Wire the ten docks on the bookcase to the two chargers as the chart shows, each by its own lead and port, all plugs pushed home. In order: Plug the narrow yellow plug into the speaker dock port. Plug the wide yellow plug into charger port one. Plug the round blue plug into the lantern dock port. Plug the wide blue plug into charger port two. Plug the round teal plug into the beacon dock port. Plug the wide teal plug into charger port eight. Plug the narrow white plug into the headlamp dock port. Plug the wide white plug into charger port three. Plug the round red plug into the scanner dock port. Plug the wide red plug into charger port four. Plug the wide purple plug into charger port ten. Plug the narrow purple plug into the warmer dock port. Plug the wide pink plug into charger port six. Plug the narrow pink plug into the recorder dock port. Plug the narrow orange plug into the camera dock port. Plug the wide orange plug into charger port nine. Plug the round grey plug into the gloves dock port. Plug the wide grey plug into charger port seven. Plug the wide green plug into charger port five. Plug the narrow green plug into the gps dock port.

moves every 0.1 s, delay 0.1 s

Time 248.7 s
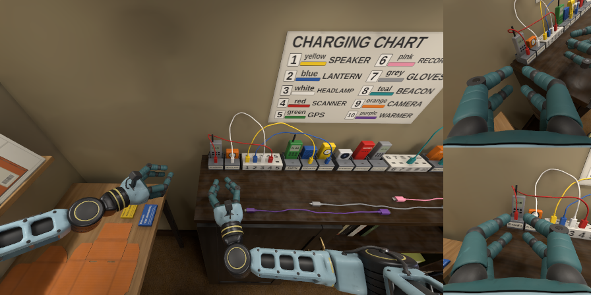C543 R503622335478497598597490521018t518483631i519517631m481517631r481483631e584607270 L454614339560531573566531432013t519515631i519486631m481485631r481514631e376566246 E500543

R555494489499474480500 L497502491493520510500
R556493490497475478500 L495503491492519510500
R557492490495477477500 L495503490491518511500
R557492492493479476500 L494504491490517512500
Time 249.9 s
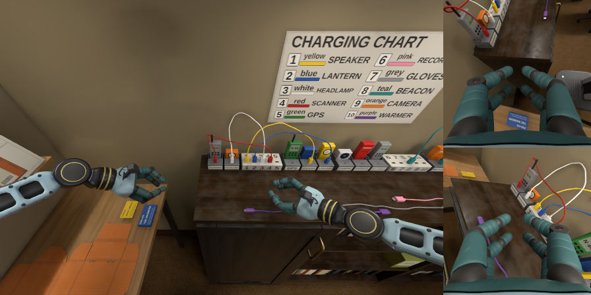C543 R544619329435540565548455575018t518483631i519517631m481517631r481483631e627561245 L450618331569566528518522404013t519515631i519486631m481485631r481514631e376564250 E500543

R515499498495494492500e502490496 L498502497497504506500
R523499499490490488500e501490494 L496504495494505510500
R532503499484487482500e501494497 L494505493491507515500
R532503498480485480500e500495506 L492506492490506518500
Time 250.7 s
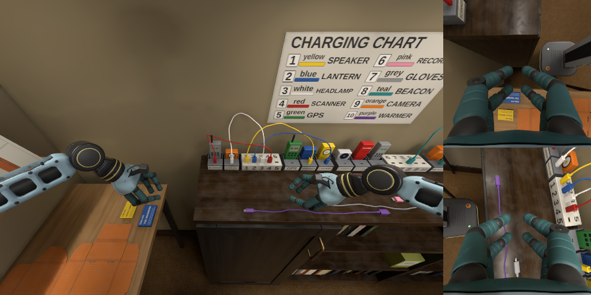C543 R560622327446580527510474596018t518483631i519517631m481517631r481483631e627557247 L445623327544590507501508400013t519515631i519486631m481485631r481514631e378566258 E500543

R507505496482496470500 L492506493495501523500
R504506495485498468500 L492507494496500523500
R499507494488499469500 L493507494498499522500
R497506495492500473500 L495505494499499519500
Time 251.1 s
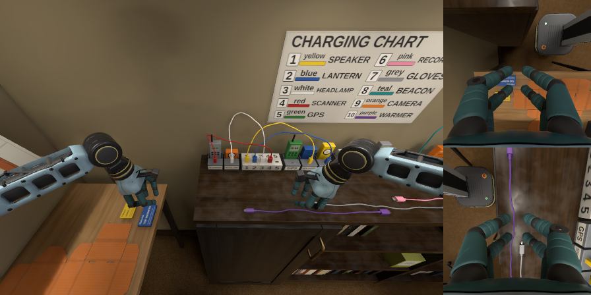C543 R563625325477597506500494600018t518483631i519517631m481517631r481483631e622550261 L441625325517599501499501400013t519515631i519486631m481485631r481514631e382567265 E500543

R496504496495500479500e479487532 L497504495500499515500
R497502497
L500500497500500504500
L500499498
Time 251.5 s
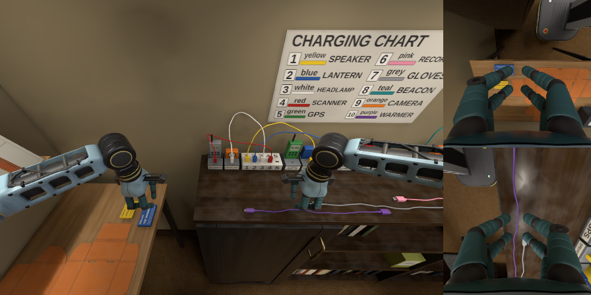C543 R563626324500600500499500600018t518483631i519517631m481517631r481483631e615546273 L440626323501600501500501400013t519515631i519486631m481485631r481514631e385568269 E500543

hold
hold
hold
hold
R498500498
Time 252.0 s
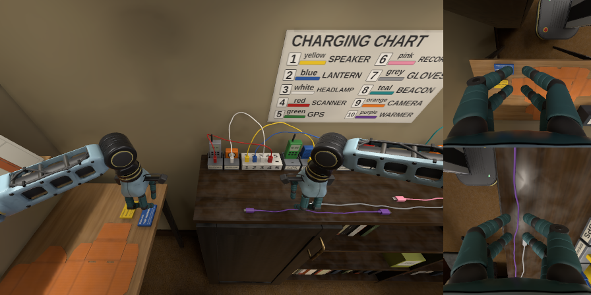C543 R563626324500600500499500600018t518483631i519517631m481517631r481483631e615545273 L440626323500600501500501400013t519515631i519486631m481485631r481514631e385568270 E500543

R498500498 L499500499
hold
hold
hold
B500499500
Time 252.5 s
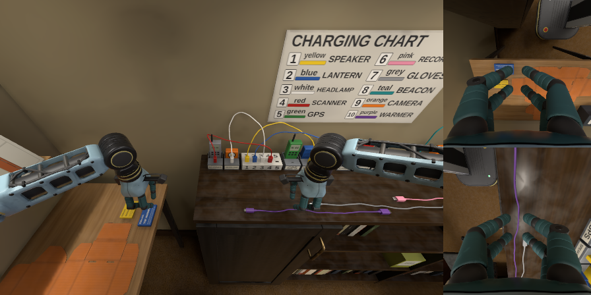C543 R563626324500600500499500600018t518483631i519517631m481517631r481483631e615545273 L439627324500600501500501400013t519515631i519486631m481485631r481514631e385568270 E500543

B500493500
B500484500
R503500499500500500500 B500474500
B501465500
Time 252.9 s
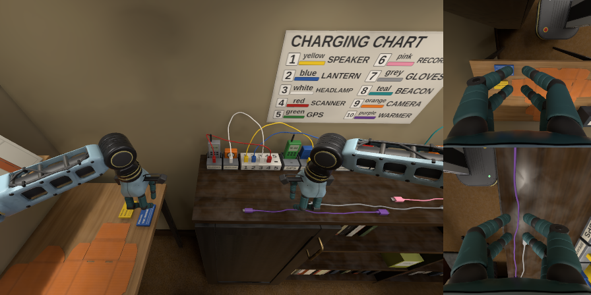C543 R563626324501600500499500600018t518483631i519517631m481517631r481483631e617545273 L440627324501600501500501400013t519515631i519486631m481485631r481514631e387568270 E500543

B501456500
B500449500
B500445500
B501441500
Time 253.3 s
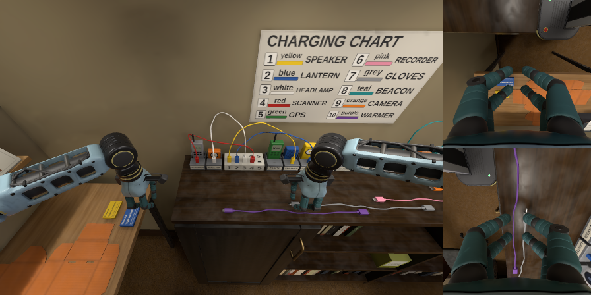C543 R563626324501600500499500600018t518483631i519517631m481517631r481483631e615545273 L440627323500600500500501400013t519515631i519486631m481485631r481514631e386568270 E500543

B501439500
B500438500
B500440499
L501499498 B501443499
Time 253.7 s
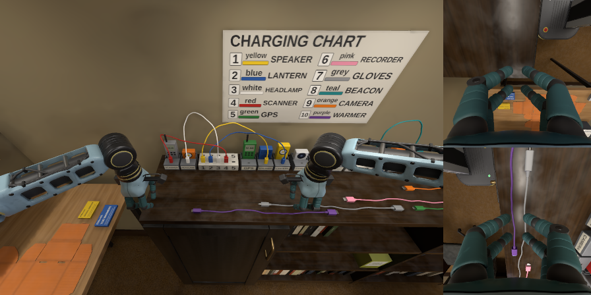C543 R563626324501600500499500600018t518483631i519517631m481517631r481483631e615545274 L439627324500600501500501400013t519515631i519486631m481485631r481514631e385568269 E500543

B501448500
B501454500
B500462500
B500470500
